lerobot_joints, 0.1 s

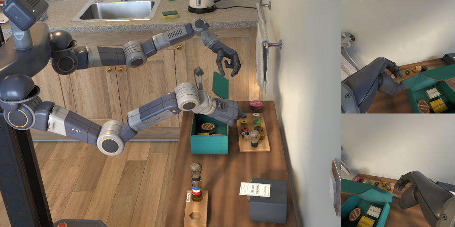R joints -1 73 6 46 28 -77 17, 737 -80 204, 2 65 -76, 100 -3 0, 22, tips 15 29 124, 24 66 125, 6 66 125, -10 41 66, -21 39 59. L joints 27 85 -35 26 78 -72 1, 738 263 205, 1 -64 -77, -100 -1 0, 21, tips 15 -29 124, 24 -65 125, 6 -65 125, -10 -40 66, -22 -39 59. Torso joints 501. Base. Camera 750 -1476 1000, -13 86 -49, 99 11 -7
{"right_j1.pos": -0.8, "right_j2.pos": 72.7, "right_j3.pos": 5.6, "right_j4.pos": 45.9, "right_j5.pos": 27.8, "right_j6.pos": -76.7, "right_j7.pos": 17.0, "right_grip.pos": 23, "right_thumb_x.pos": 15.4, "right_thumb_y.pos": 28.6, "right_thumb_z.pos": 124.2, "right_index_x.pos": 23.6, "right_index_y.pos": 65.5, "right_index_z.pos": 125.0, "right_middle_x.pos": 6.0, "right_middle_y.pos": 66.1, "right_middle_z.pos": 125.0, "right_ring_x.pos": -9.8, "right_ring_y.pos": 40.5, "right_ring_z.pos": 65.8, "right_little_x.pos": -21.0, "right_little_y.pos": 38.6, "right_little_z.pos": 59.2, "left_j1.pos": 27.3, "left_j2.pos": 84.9, "left_j3.pos": -34.9, "left_j4.pos": 25.6, "left_j5.pos": 77.6, "left_j6.pos": -72.5, "left_j7.pos": 1.2, "left_grip.pos": 22, "left_thumb_x.pos": 15.1, "left_thumb_y.pos": -28.5, "left_thumb_z.pos": 123.9, "left_index_x.pos": 23.8, "left_index_y.pos": -65.0, "left_index_z.pos": 125.3, "left_middle_x.pos": 6.4, "left_middle_y.pos": -65.0, "left_middle_z.pos": 125.1, "left_ring_x.pos": -10.0, "left_ring_y.pos": -40.4, "left_ring_z.pos": 65.7, "left_little_x.pos": -21.6, "left_little_y.pos": -39.3, "left_little_z.pos": 59.2, "t1.pos": 500.5, "forward.pos": 0.0, "left.pos": 0.0, "turn_left.pos": 0.0}

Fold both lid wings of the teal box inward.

{"right_j1.pos": -1.8, "right_j2.pos": 71.5, "right_j3.pos": 5.4, "right_j4.pos": 45.5, "right_j5.pos": 27.8, "right_j6.pos": -75.0, "right_j7.pos": 16.6, "right_grip.pos": 22, "right_thumb_x.pos": 15.3, "right_thumb_y.pos": 29.5, "right_thumb_z.pos": 124.2, "right_index_x.pos": 23.6, "right_index_y.pos": 66.5, "right_index_z.pos": 125.0, "right_middle_x.pos": 7.0, "right_middle_y.pos": 66.1, "right_middle_z.pos": 125.0, "right_ring_x.pos": -9.9, "right_ring_y.pos": 40.6, "right_ring_z.pos": 65.1, "right_little_x.pos": -21.1, "right_little_y.pos": 38.8, "right_little_z.pos": 58.8, "left_j1.pos": 26.8, "left_j2.pos": 82.8, "left_j3.pos": -35.2, "left_j4.pos": 27.6, "left_j5.pos": 77.0, "left_j6.pos": -71.2, "left_j7.pos": 1.9, "left_grip.pos": 17, "left_thumb_x.pos": 15.1, "left_thumb_y.pos": -31.5, "left_thumb_z.pos": 123.9, "left_index_x.pos": 23.8, "left_index_y.pos": -62.0, "left_index_z.pos": 125.3, "left_middle_x.pos": 6.4, "left_middle_y.pos": -62.0, "left_middle_z.pos": 125.1, "left_ring_x.pos": -10.1, "left_ring_y.pos": -40.3, "left_ring_z.pos": 65.4, "left_little_x.pos": -21.1, "left_little_y.pos": -39.1, "left_little_z.pos": 59.3, "t1.pos": 500.5, "forward.pos": 0.2, "left.pos": -0.1, "turn_left.pos": 0.0}
